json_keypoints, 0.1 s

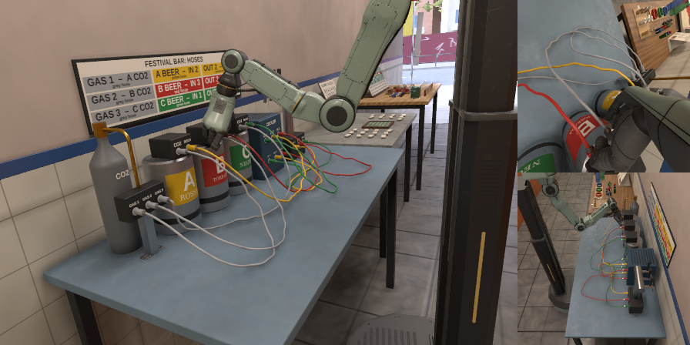R 632 3 1054, 39 -51 -77, 13 86 -50, 22, tips 22 28 129, 22 85 130, 8 53 89, -13 48 79. Base. Camera 129 1064 1309, 32 -90 -31, -95 -31 -9
{"arm": {"points": [585.7, 64.0, 1146.1, 629.7, -15.0, 1064.5, 635.2, 20.7, 1043.6], "thumb": [22.2, 28.0, 128.6], "index": [22.4, 85.3, 130.2], "middle": [8.3, 52.6, 89.3], "ring": [-13.5, 47.7, 78.8]}, "base": [0.0, 0.0, 0.000]}

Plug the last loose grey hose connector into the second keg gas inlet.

{"arm": {"points": [582.0, 65.2, 1149.1, 625.8, -14.4, 1067.8, 631.5, 22.5, 1046.2], "thumb": [22.4, 26.9, 129.2], "index": [22.8, 85.5, 130.3], "middle": [8.3, 52.5, 89.1], "ring": [-13.5, 47.8, 79.3]}, "base": [-0.1, 0.0, 0.000]}
